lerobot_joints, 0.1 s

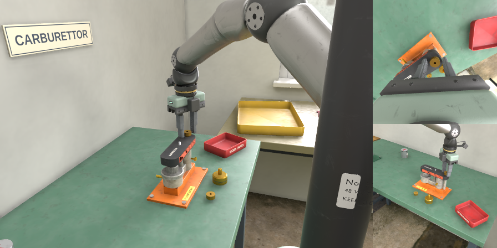R joints -55 44 -7 71 6 66 169, 443 489 147, 0 0 -100, 85 -52 0, 39. Torso joints 487. Camera -312 202 482, 87 33 -36, 35 -94 -3
{"j1.pos": -54.6, "j2.pos": 44.1, "j3.pos": -7.2, "j4.pos": 70.6, "j5.pos": 5.5, "j6.pos": 65.6, "j7.pos": 168.6, "grip.pos": 35, "t1.pos": 487.4}

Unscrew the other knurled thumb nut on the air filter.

{"j1.pos": -54.6, "j2.pos": 44.1, "j3.pos": -7.2, "j4.pos": 70.6, "j5.pos": 5.5, "j6.pos": 65.6, "j7.pos": 168.6, "grip.pos": 0, "t1.pos": 487.4}
